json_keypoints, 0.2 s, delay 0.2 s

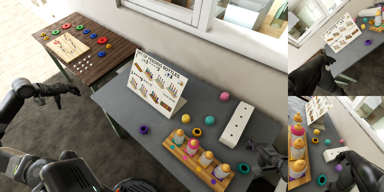R 457 -462 193, 0 0 -100, 90 44 0, 72, tips 15 3 124, 24 90 125, 6 90 125, -10 40 66, -21 39 59. L 329 432 294, 0 -1 -100, -94 34 -1, 96, tips 15 12 123, 21 -106 124, 4 -106 125, -13 -107 122, -28 -104 102. Base. Camera 97 -199 974, 49 33 -81, 45 -89 -10
{"right": {"points": [457.4, -462.1, 313.2, 415.9, -482.1, 193.3, 498.1, -441.7, 193.1], "thumb": [14.5, 3.3, 124.4], "index": [23.9, 89.7, 125.5], "middle": [5.9, 90.1, 125.4], "ring": [-10.0, 40.0, 65.9], "little": [-21.1, 38.7, 59.2]}, "left": {"points": [328.3, 433.0, 413.5, 274.2, 451.9, 293.2, 383.3, 412.7, 293.8], "thumb": [15.1, 12.0, 123.1], "index": [21.1, -105.7, 124.2], "middle": [4.0, -106.2, 125.3], "ring": [-12.5, -106.9, 121.5], "little": [-28.1, -104.4, 102.2]}, "base": [0.0, 0.0, 0.000]}

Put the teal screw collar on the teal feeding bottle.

{"right": {"points": [460.4, -488.7, 212.5, 435.8, -527.4, 92.5, 485.1, -450.2, 92.5], "thumb": [14.3, 2.7, 124.3], "index": [23.6, 89.9, 125.4], "middle": [5.9, 90.3, 125.4], "ring": [-10.0, 40.1, 65.8], "little": [-20.7, 38.7, 59.2]}, "left": {"points": [329.2, 432.8, 413.4, 274.8, 451.7, 293.2, 384.0, 412.6, 293.6]}, "base": [0.2, 0.0, 0.000]}
